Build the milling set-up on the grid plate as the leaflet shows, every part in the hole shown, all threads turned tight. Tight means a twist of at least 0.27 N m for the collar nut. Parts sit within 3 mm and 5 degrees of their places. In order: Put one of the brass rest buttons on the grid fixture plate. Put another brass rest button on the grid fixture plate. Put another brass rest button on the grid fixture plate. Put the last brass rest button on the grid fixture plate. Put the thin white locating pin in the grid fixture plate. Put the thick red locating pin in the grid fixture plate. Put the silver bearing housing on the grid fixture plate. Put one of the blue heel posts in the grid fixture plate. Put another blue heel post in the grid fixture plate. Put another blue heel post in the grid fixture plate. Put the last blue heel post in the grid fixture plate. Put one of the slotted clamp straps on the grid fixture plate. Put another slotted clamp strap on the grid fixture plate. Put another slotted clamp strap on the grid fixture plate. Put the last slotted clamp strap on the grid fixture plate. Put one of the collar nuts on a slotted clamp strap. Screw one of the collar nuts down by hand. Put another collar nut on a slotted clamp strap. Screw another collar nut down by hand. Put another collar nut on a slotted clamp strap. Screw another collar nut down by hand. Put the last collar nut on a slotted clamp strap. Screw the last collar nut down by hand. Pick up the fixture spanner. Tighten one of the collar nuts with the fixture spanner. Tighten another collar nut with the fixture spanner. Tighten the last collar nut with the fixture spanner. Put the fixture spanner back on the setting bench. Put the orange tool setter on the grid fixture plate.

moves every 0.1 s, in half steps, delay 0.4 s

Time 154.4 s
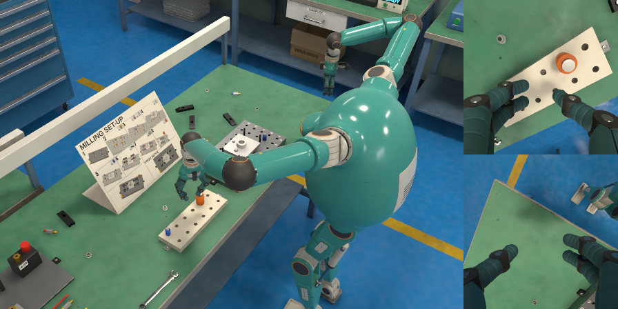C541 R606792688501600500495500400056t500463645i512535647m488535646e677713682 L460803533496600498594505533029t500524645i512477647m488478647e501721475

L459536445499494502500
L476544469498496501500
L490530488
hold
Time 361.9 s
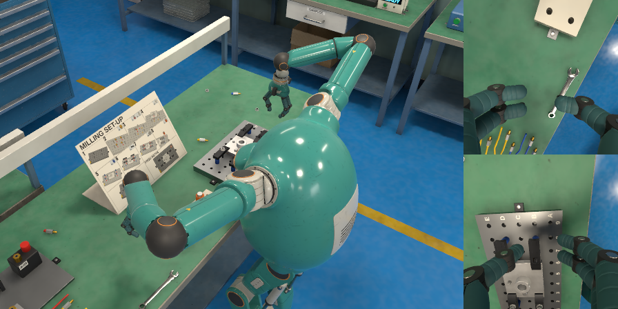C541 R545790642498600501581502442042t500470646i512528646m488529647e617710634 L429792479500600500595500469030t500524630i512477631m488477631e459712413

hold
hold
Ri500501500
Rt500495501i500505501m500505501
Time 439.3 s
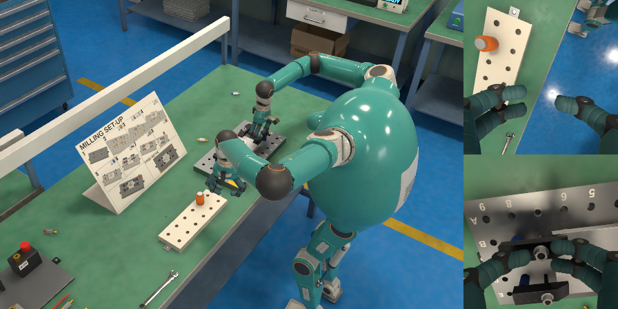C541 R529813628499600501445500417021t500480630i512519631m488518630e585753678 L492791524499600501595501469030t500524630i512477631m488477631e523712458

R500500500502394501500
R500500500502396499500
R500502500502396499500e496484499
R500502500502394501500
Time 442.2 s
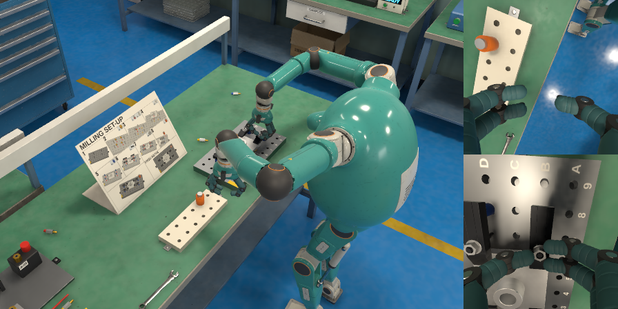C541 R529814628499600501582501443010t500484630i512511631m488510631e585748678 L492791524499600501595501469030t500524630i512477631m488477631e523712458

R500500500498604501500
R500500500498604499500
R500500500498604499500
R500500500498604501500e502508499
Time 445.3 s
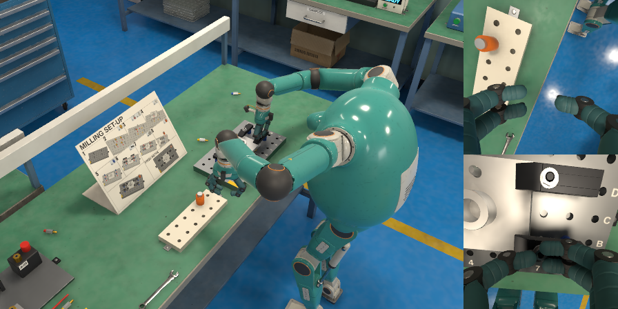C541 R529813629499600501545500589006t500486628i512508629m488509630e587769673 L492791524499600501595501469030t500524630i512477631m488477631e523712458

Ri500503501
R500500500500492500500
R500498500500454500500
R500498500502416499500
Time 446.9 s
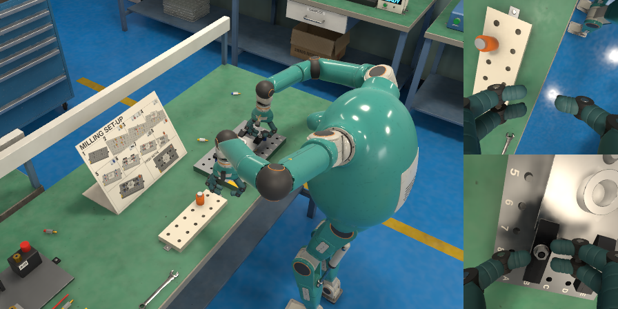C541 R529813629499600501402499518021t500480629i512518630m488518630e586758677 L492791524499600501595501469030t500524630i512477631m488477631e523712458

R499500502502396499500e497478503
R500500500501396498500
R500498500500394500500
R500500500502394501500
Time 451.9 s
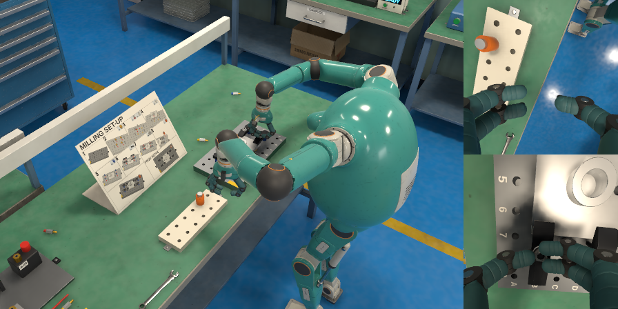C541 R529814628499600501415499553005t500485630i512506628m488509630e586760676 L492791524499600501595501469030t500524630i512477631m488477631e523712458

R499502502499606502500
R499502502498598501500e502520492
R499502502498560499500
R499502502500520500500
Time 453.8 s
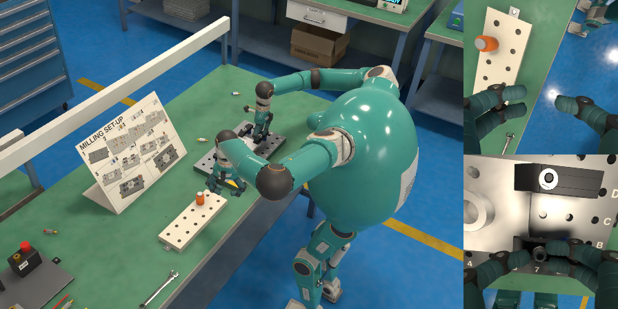C541 R529814629499600501545500589020t500478630i512515629m488516630e588769673 L492791524499600501595501469030t500524630i512477631m488477631e523712458

R500494500502404499500
R500498500502402499500
R500500500502402501500
R502500501500400500500e499474510
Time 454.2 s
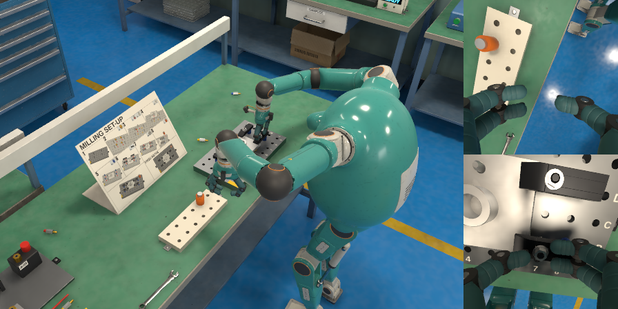C541 R529813629499600501532500595021t500480629i512518630m488518630e587768673 L492791524499600501595501469030t500524630i512477631m488477631e523712458

R500500500502400499500
R500500500502402499500
R500500500502402499500
R500500500500400500500
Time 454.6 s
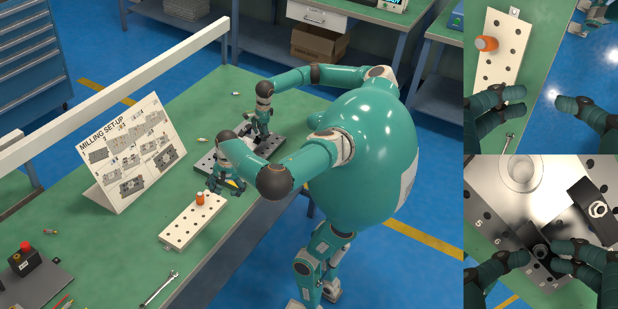C541 R529813629499600501460498591021t500480629i512519630m488518630e587764675 L492791524499600501595501469030t500524630i512477631m488477631e523712458

R500498500500400500500
R500500500502400499500
R500500500502400499500
R500500500502402499500
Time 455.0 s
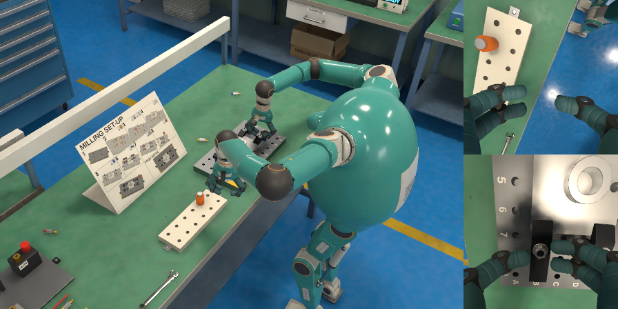C541 R529813629499600501408498538021t500480629i512519630m488518630e586759677 L492791524499600501595501469030t500524630i512477631m488477631e523712458

R500500500502402501500
R500500500502400501500e499480504
R500500500502400499500
R500498500502402499500
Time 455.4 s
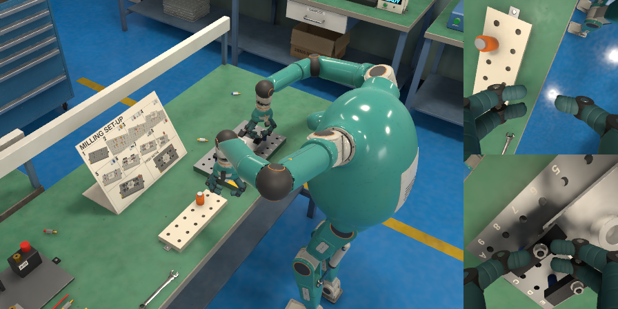C541 R529813629499600501407499463021t500480629i512519630m488518630e586755677 L492791524499600501595501469030t500524630i512477631m488477631e523712458

R500502500501402498500
R500502500501400498500
R499502502502400501500
R499502502502408501500t500505500i500496500m500496500
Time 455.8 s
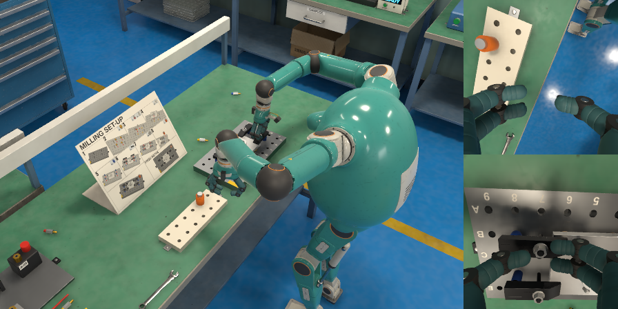C541 R529812629499600501458500409021t500480629i512519630m488518630e585752678 L492791524499600501595501469030t500524630i512477631m488477631e523712458

R500502500502444501500t500506500m500495500
R500502500500482500500i500495500m500495500
R500500500t500503500i500495500m500495500
R500500500500500500500t500503500i500495500m500495500
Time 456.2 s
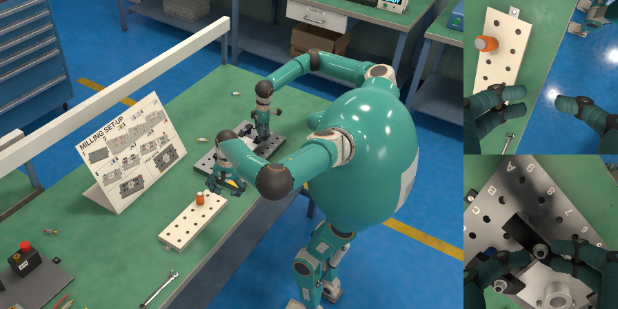C541 R529813629499600500532501405021t500480629i512519630m488518630e585750678 L492791524499600501595501469030t500524630i512477631m488477631e523712458

Rt500503500i500495500m500495500
Rt500504500i500495500m500495500
Rt500498500i500495500m500495500
Ri500495500m500499500
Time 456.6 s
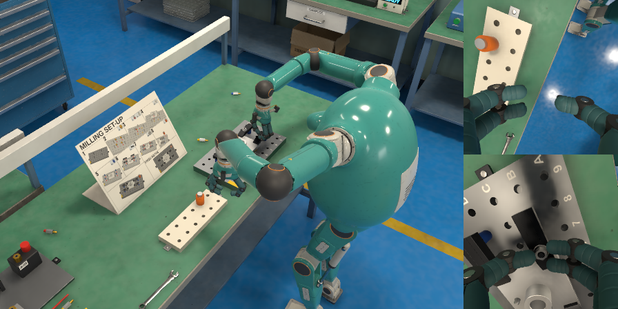C541 R529813629499600500555501416010t500486629i512514630m488513630e585749678 L492791524499600501595501469030t500524630i512477631m488477631e523712458

Rt500502499i500500499m500499499
Rt500505498i500500499m500498498
hold
Rt500503499
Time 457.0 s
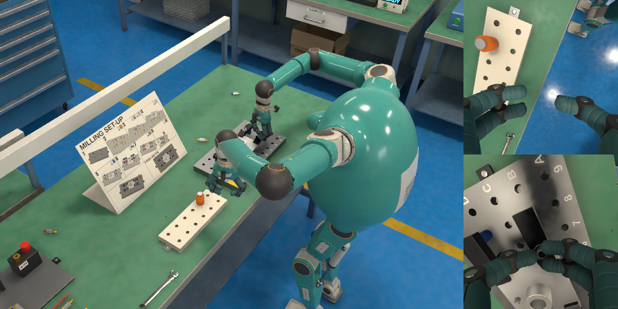C541 R529813629499600501555501416004t500488630i512508630m488508631e585749678 L492791524499600501595501469030t500524630i512477631m488477631e523712458

Ri500499499m500497498
Rt500503498m500496498
Rt500504498i500498499
hold
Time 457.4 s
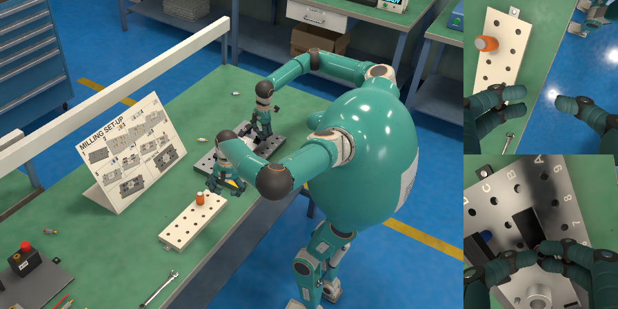C541 R529813629499600501555501416003t500488629i512507630m488508631e585749678 L492791524499600501595501469030t500524630i512477631m488477631e523712458

R500500500500504500500
R500502500500518500500
R500504500500536500500
R500504500500554500500
R500504500498568499500m500495497
R502506499498578501500t500505497i500497498
R502506499498586501500
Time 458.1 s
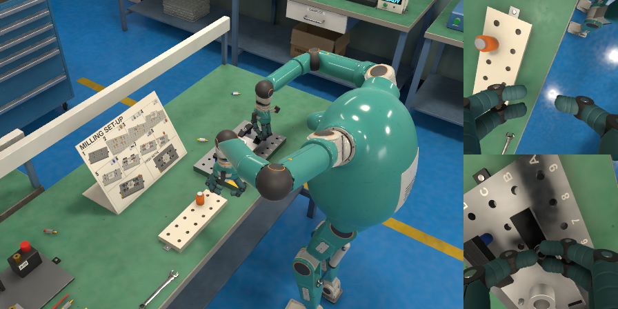C541 R529813629499600501546501411003t500488629i512507630m488508631e585749678 L492791524499600501595501469030t500524630i512477631m488477631e523712458

R502504499498590499500
R502504499498588499500
R501504498498582499500
R501504498498574499500
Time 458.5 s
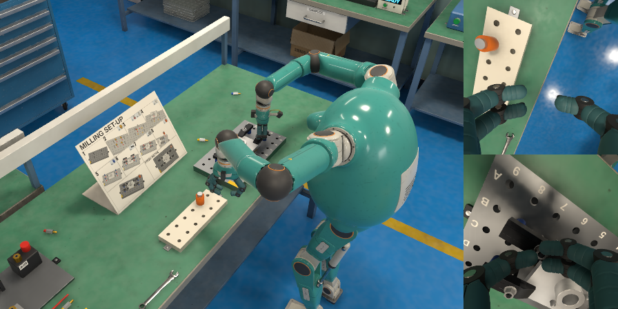C541 R529813629499600501495501400003t500488629i512507629m488508631e585751678 L492791524499600501595501469030t500524630i512477631m488477631e523712458

R501504498500562500500
R501506498500552500500
R501504498498548501500
R501504498498546501500
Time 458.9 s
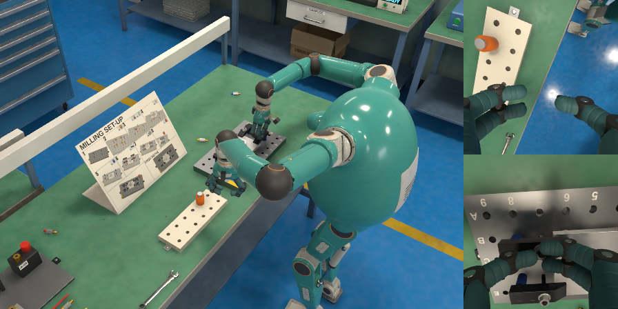C541 R529813629499600500436500423003t500488629i512507629m488508631e586755678 L492791524499600501595501469030t500524630i512477631m488477631e523712458

R501504498500546500500
R501504498500548500500
R501504498498548499500
R501504498498548499500
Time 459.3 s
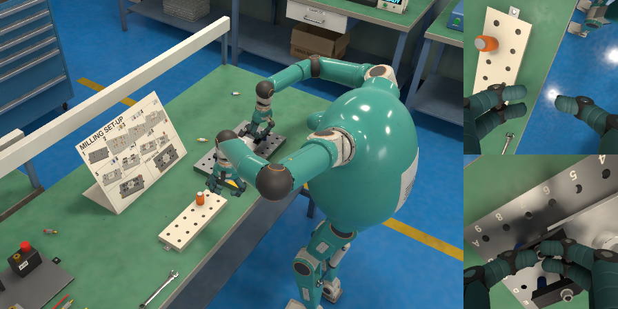C541 R529813629499600500411499454003t500488629i512507629m488508631e586757677 L492791524499600501595501469030t500524630i512477631m488477631e523712458

R501504498500548500500
R501506498500546500500
R501506498498546501500
R501504498498548501500
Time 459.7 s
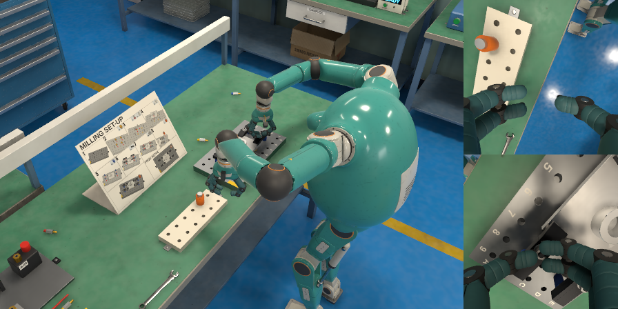C541 R529813629499600500401499488003t500488629i512507629m488508630e587759677 L492791524499600501595501469030t500524630i512477631m488477631e523712458

R501504498498548499500
R501504498498548499500
R501504498500548500500
R501506498500544500500
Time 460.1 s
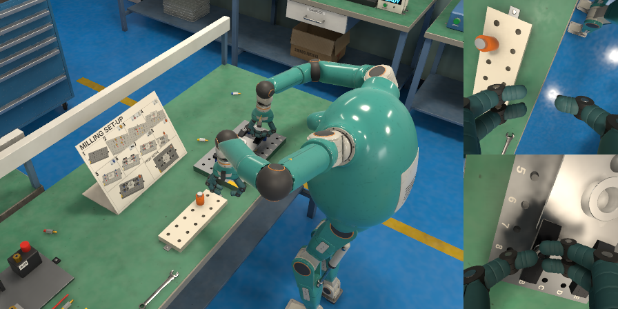C541 R529813629498600500403498524003t500488629i512507629m488508630e587761676 L492791524499600501595501469030t500524630i512477631m488477631e523712458

R501506498500534500500
R500504500500522500500t500505498i500498499m500493496
R500504500498518499500t500505498m500495498
R498504499498516499500
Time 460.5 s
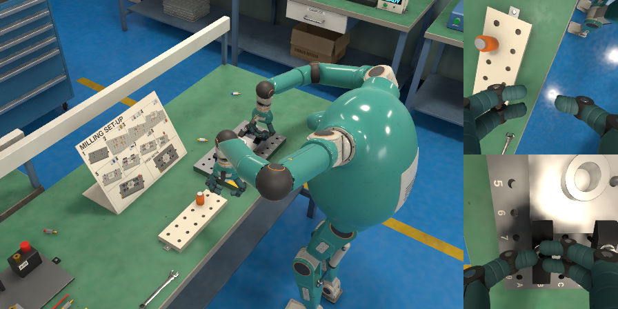C541 R529813628499600501418498557003t500488629i512506629m488509631e587764675 L492791524499600501595501469030t500524630i512477631m488477631e523712458

R498504501500516500500t500505498i500498500
R498504501500518500500
R498504501500530500500m500499500
R497504503500542500500t500505498
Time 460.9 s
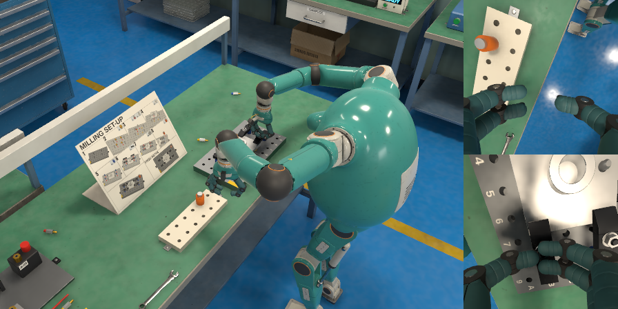C541 R530814628499600500429499570000t500490628i512505628m488504628e587765675 L492791524499600501595501469030t500524630i512477631m488477631e523712458

R497504503500546500500i500499500
R497506503499548502500
R497506503499548502500
R497506503500546500500
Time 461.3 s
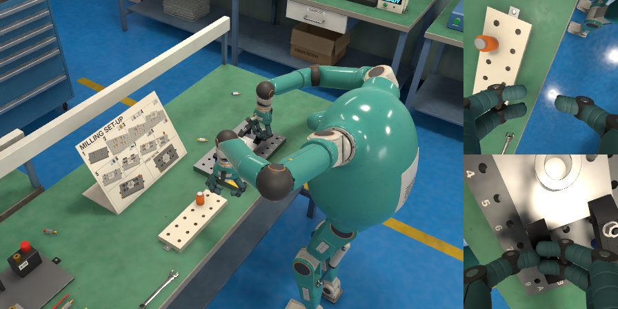C541 R530814628499600501443499582000t500491628i512503628m488503628e587766674 L492791524499600501595501469030t500524630i512477631m488477631e523712458

R499500502500488500500
hold
hold
hold
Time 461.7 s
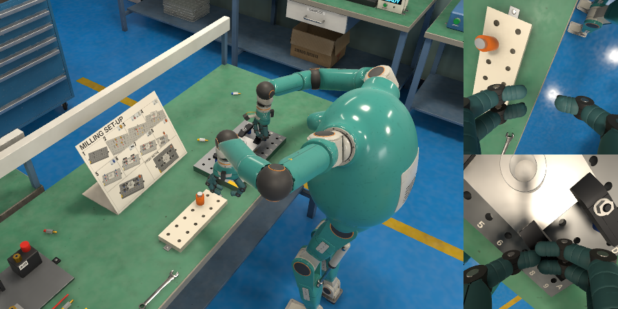C541 R529814628498600501475499597000t500491628i512502628m488504628e587769673 L492791524499600501595501469030t500524630i512477631m488477631e523712458

hold
Ri500499500m500498500
Rt500498500i500505501m500504501
Rt500490502i500511502m500511502
Rt500485502i500517502m500517502
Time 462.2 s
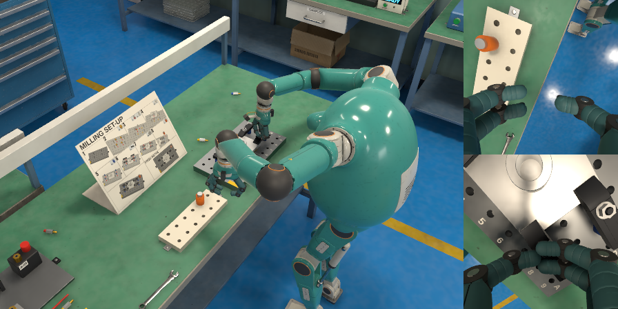C541 R529813627498600500466499594000t500491628i512503628m488504628e587769673 L492791524499600501595501469030t500524630i512477631m488477631e523712458

Rt500487502i500517503m500518503
Ri500517503m500517503
Ri500521504m500517504
Ri500520503
Ri500505501m500502501
Rt500500499i500497500m500496500
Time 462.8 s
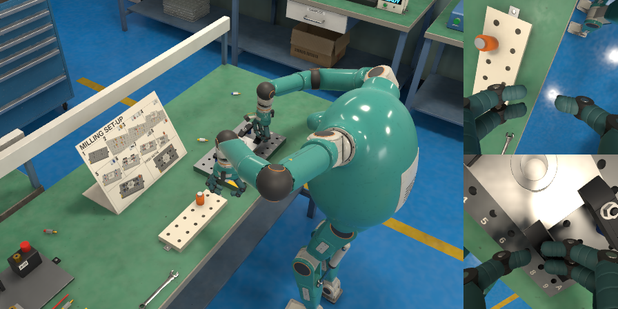C541 R530814626498600500465499594015t500479630i512510627m488512628e587769673 L492791523499600501595501469030t500524630i512477631m488477631e523712458

R501500498i500494500m500495499
hold
Ri500497500
hold
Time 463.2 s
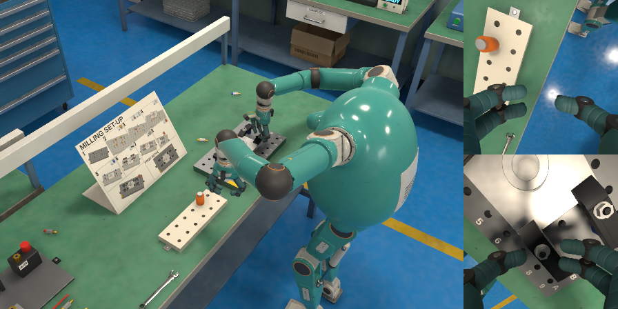C541 R529814628498600501466499594036t500476631i512530631m488528631e588769673 L492791524499600501595501469030t500524630i512477631m488477631e523712458

Ri500499500
hold
hold
R500494500
R498486499
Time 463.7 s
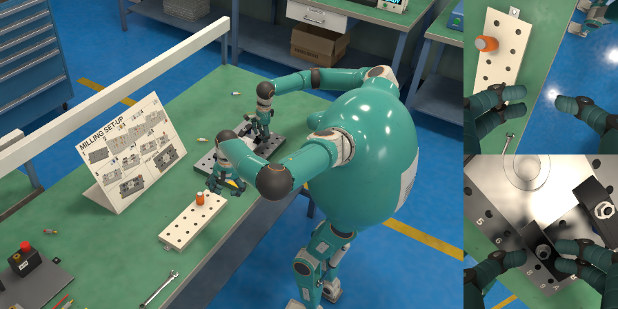C541 R529814628498600501466499594030t500476630i512523631m488523630e588769673 L492791524499600501595501469030t500524630i512477631m488477631e523712458

R498482501501500502500
R498484501
hold
hold
hold
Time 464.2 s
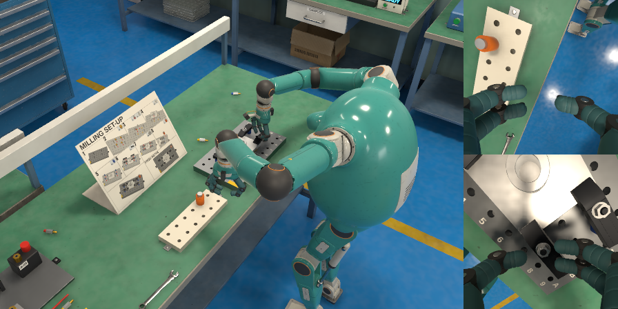C541 R529812628498600501466499594030t500476630i512523631m488523630e587768673 L492791524499600501595501469030t500524630i512477631m488477631e523712458

R506476502e496466513 L488496484501482502500t500499500
R514454508e500434529 L474500467501462502500t500496498i500502499m500502499
R539460530e531438545 L466512454502448501500t500497500i500503500m500503500
R566478551e563470554 L461522449502438499500t500497498i500502499m500502499
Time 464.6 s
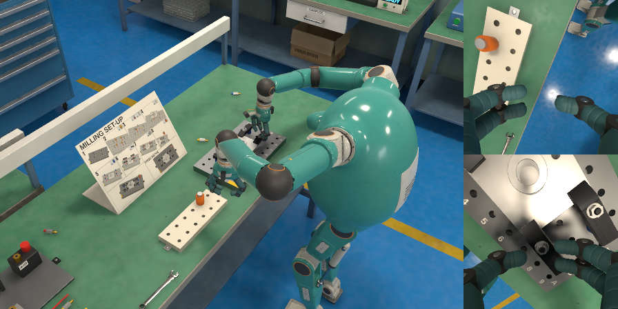C541 R529810628497600501466498594030t500476630i512523631m488523630e587767673 L492791524499600501595501469030t500524630i512477631m488477631e523712458

R578486561499500498500e579472559 L460522446502434499500t500495497i500505498m500504498
R580490561e586462555 L460520446500436500500t500500501i500501500m500501500
R579488559e592468548 L458520446500436500500t500500501i500501500m500501500
R579488559e597476539 L458520446500436500500t500503502i500499502m500498502
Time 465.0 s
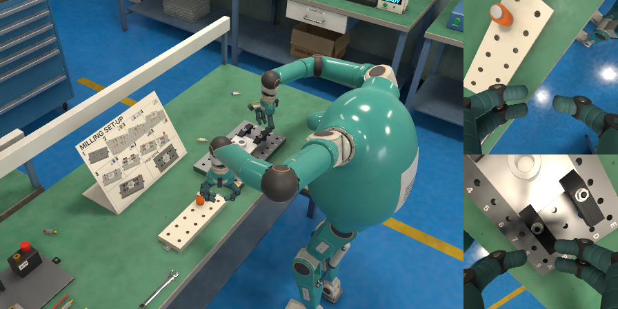C541 R535803633497600502466497594030t500476630i512523631m488523630e589757680 L486793516498600502600502500025t500521629i512479630m488479630e526711456

R580490561499500498500 L458522444500436500500t500501501m500500501
R580490561 L458522446500436500500i500500501
R578490561 L460522446500436500500
R578490561 L457520448500436500500
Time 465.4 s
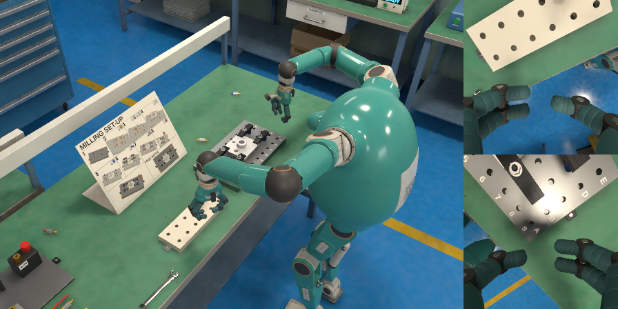C541 R553800646497600501466498594030t500476630i512523631m488523630e609751692 L476797504498600501587501549022t500520629i512481630m488480630e528711455

R579488559 L458520446500436500500
R579488559501500498500 L458522446500436500500
R578490561 L458522446500436500500
R578490561499500498500 L458520446500436500500
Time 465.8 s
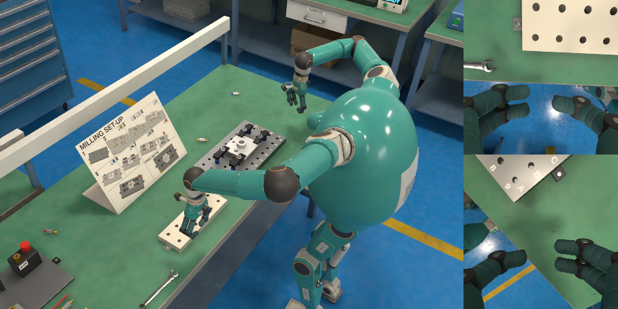C541 R571798660498600501466499594030t500476630i512523631m488523630e633745697 L467802492498600501553500585023t500521630i512480631m488480630e526712455

R578488561 L457520448502436501500
R576488560 L458522446500436500500
R564490550501500498500 L458522446500436500500
R547492537 L458522446500436500500
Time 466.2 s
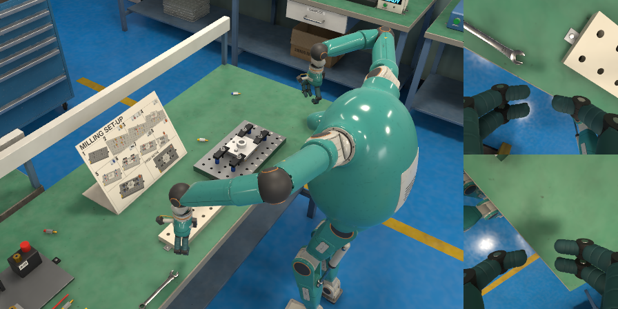C541 R588795673499600501465499594030t500476630i512523631m488523630e657733695 L458807479499600501506499600023t500521630i512480631m488480630e522714457

R525496522 L458522446500436500500
R508500507 L459522448500438500500
L465522456500448500500
L474520467500462500500e472526525
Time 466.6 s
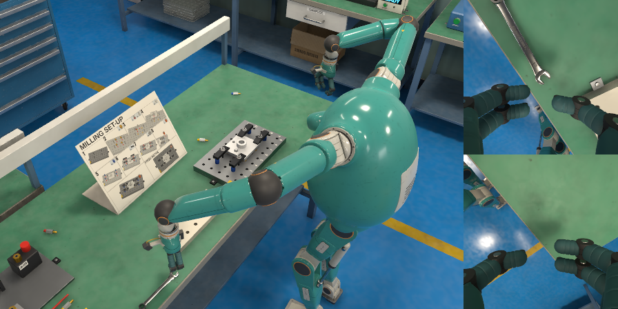C541 R604793684500600500465500594030t500476630i512523631m488523630e675716685 L448812467499600501457499590023t500521630i512480631m488480630e517719460

L487512481498480499500e485514516
hold
L501498498499500502500
hold
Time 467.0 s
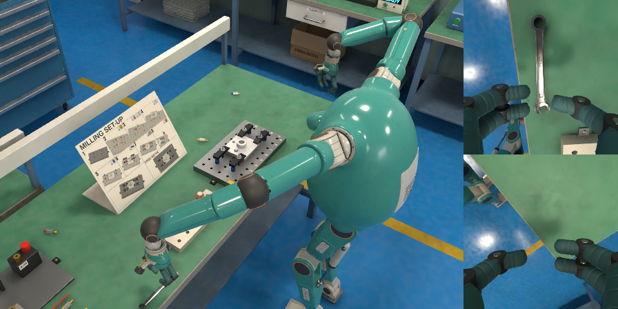C541 R606792686500600500465500594030t500476630i512523631m488523630e677712682 L440817457499600501423499564023t500521630i512480631m488480630e509727465

hold
hold
hold
R500502500 L500502500
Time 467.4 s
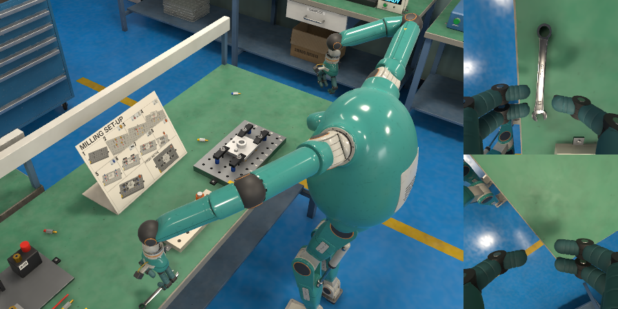C541 R606792686500600500465500594030t500476630i512523631m488523630e677712682 L439818455499600501420499560023t500521630i512480631m488480630e507729467

R500506500 L500506500
R500508500 L500508500
R500506500 L501506498
R500504500 L501504498
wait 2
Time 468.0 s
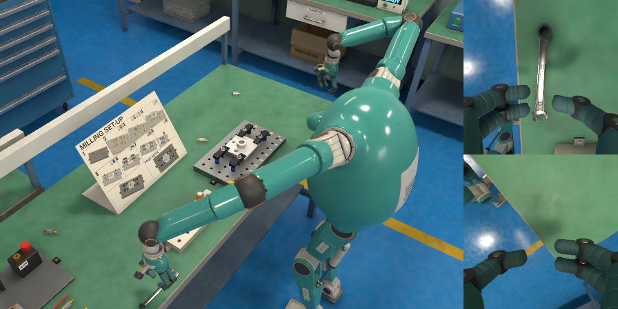C541 R606793686500600500465500594030t500476630i512523631m488523630e677712682 L439818455499600501420499560023t500521630i512480631m488480630e507729466

hold
L498526499499500498500
L494550498499502498500
L494554500
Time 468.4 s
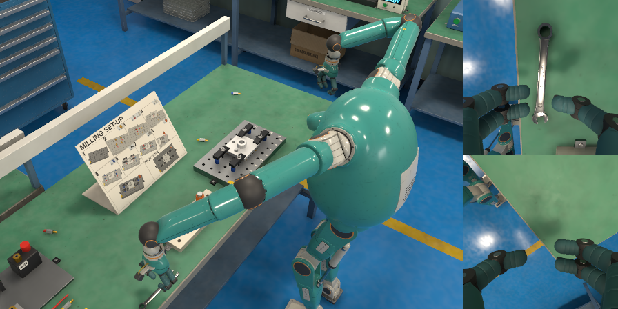C541 R606794686500600500465500594030t500476630i512523631m488523630e677713682 L439819455499600501420499560023t500521630i512480631m488480630e507730467

L496542499
L500522500
L500506500
hold
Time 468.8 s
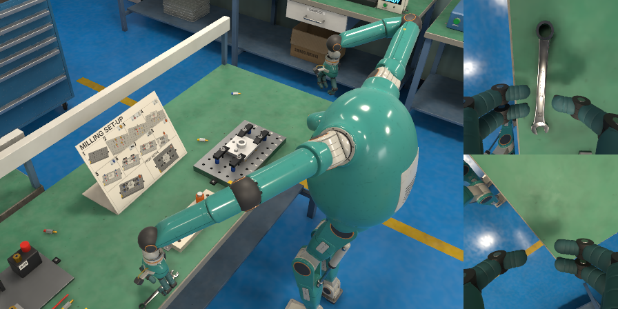C541 R606794686500600500465500594030t500476630i512523631m488523630e677713682 L438826455500600500420500561023t500521630i512480631m488480630e505734469

hold
L500502500
L500504500
L500506500
L500506500
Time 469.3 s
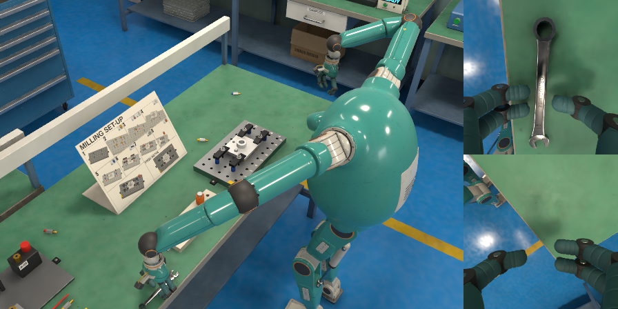C541 R606794686500600500465500594030t500476630i512523631m488523630e677713682 L438831455500600500420500561023t500521630i512480631m488480630e504739470

hold
L500504500
L500504500
L499504502
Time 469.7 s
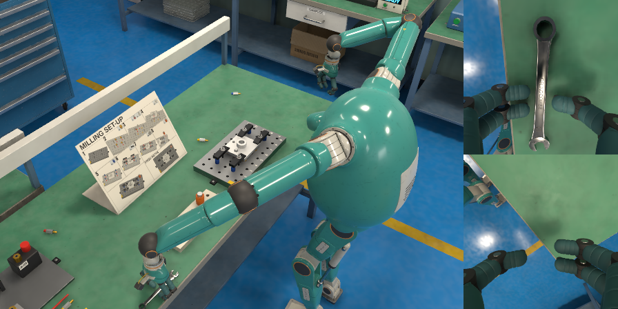C541 R606794686500600500465500594030t500476630i512523631m488523630e677713682 L438832455500600500420500561023t500521630i512480631m488480630e503739470

L500504500
L500506500
L500500500
L500496500i500499500
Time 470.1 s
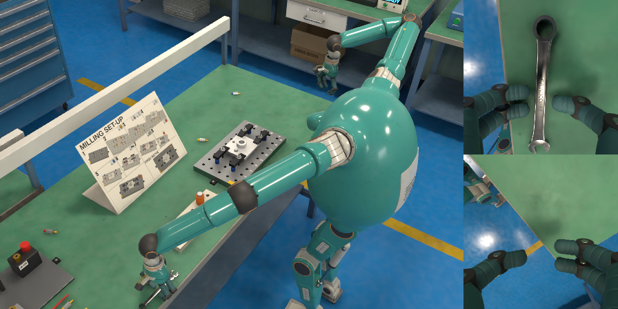C541 R606794686500600500465500594030t500476630i512523631m488523630e677713682 L438832455500600500420500561023t500521630i512480631m488480630e503740471

hold
hold
hold
hold
L500498500t500497500i500502500m500502500
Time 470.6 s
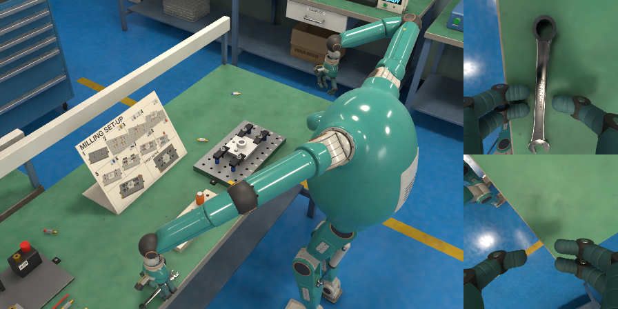C541 R606794686500600500465500594030t500476630i512523631m488523630e677713682 L438832455500600500420500561023t500521630i512480631m488480630e503740471

L501496498499500498500t500495500i500505500m500505500
Lt500495500
L500500500500500500500t500496500i500505500m500505500
Lt500497500i500505500m500505500
Lt500497500i500505500m500505500
Lt500497500i500505500m500505500
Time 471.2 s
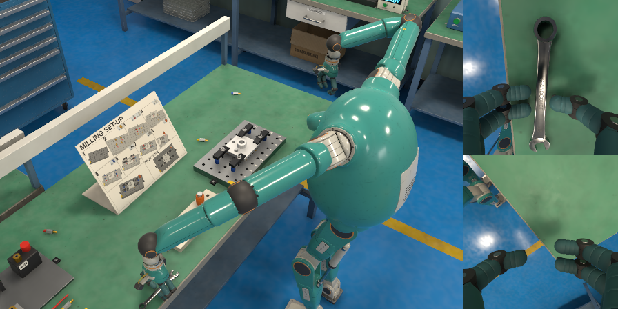C541 R606794686500600500465500594030t500476630i512523631m488523630e677713682 L438831454501600499420501560017t500518630i512483631m488483630e503740471

Lt500496500i500505500m500505500
Lt500501499i500502500m500500499
Lt500498498i500501499m500502499
Lt500496497i500503498m500503498
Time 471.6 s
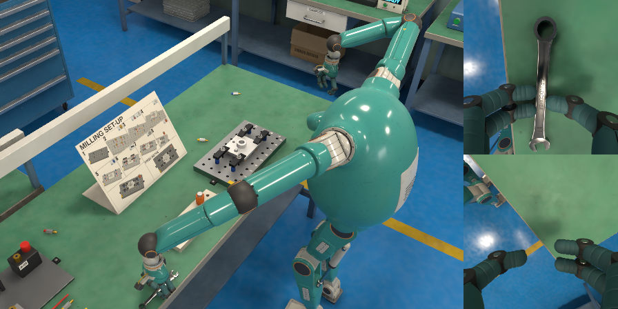C541 R606794686500600500465500594030t500476630i512523631m488523630e677713682 L438832454501600500420501560008t500514630i512488631m488489631e503740471

L500502500t500496497
Lt500495497m500504498
L500504500
hold
